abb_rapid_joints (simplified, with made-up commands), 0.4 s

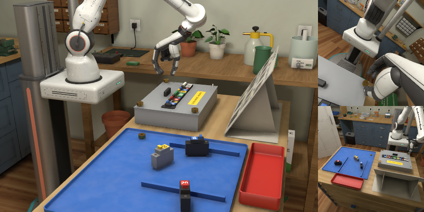R joints -19 21 106 -20 107 166, 414 157 130, 0 -2 -100, -100 9 0, 40, tips 21 36 177, 34 97 178, 9 97 178, -14 57 94, -30 55 85. Torso joints 578. Base. Camera 953 -1416 599, -32 88 -36, 94 34 -2
MoveAbsJ [-19.1,21.0,105.6,-20.4,106.8,166.0], v10, fine, tool0;
g_MoveTo 39.9;
Set_thumb [21.2,36.0,176.9];
Set_index [33.7,97.5,178.1];
Set_middle [9.0,96.8,178.3];
Set_ring [-13.8,57.0,93.6];
Set_little [-30.5,55.5,84.6];
Set_torso [577.8];
Set_base [0.0,0.0,0.0];

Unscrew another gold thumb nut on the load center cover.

MoveAbsJ [-18.9,21.4,106.4,-18.6,105.1,165.9], v30, fine, tool0;
Set_thumb [21.4,35.8,176.4];
Set_index [33.6,96.8,177.8];
Set_middle [8.9,97.0,178.5];
Set_ring [-14.3,57.1,93.8];
Set_little [-30.1,55.8,84.7];
